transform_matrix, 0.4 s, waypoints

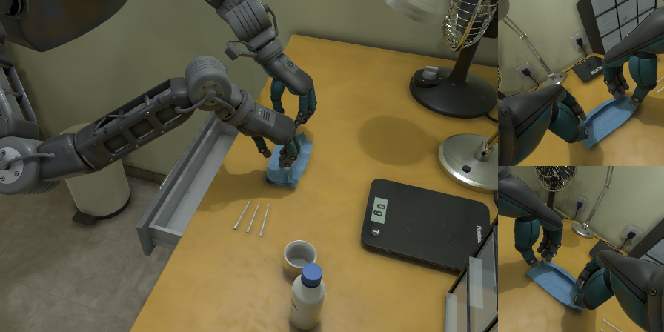R 608 -97 959, 0 16 -99, 93 36 6, 15, tips 15 32 124, 21 62 126, 4 61 126, -12 62 122. L 591 7 961, 7 -14 -99, -100 -6 -6, 14, tips 15 -32 125, 21 -61 126, 4 -62 126, -13 -63 121. Base. Camera 865 -679 1561, -34 62 -71, 88 48 0
right matrix: -0.361 0.933 0.000 0.608 0.921 0.356 0.159 -0.097 0.149 0.057 -0.987 0.959; gripper: 0.015; thumb: 0.015 0.032 0.124; index: 0.021 0.062 0.126; middle: 0.004 0.061 0.126; ring: -0.012 0.062 0.122
left matrix: 0.054 -0.996 0.069 0.591 -0.988 -0.063 -0.140 0.007 0.143 -0.061 -0.988 0.961; gripper: 0.014; thumb: 0.015 -0.032 0.125; index: 0.021 -0.061 0.126; middle: 0.004 -0.062 0.126; ring: -0.013 -0.063 0.121
base: 0.000 0.000 0.000

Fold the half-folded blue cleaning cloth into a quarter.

right matrix: -0.351 0.933 0.083 0.595 0.924 0.330 0.193 -0.091 0.153 0.144 -0.978 0.942; gripper: 0.006; thumb: 0.015 0.035 0.124; index: 0.021 0.058 0.125; middle: 0.004 0.058 0.125; ring: -0.012 0.059 0.122
left matrix: 0.012 -0.988 0.153 0.580 -0.988 -0.035 -0.147 -0.006 0.151 -0.149 -0.977 0.943; gripper: 0.004; thumb: 0.015 -0.035 0.125; index: 0.021 -0.058 0.126; middle: 0.004 -0.058 0.125; ring: -0.013 -0.059 0.121
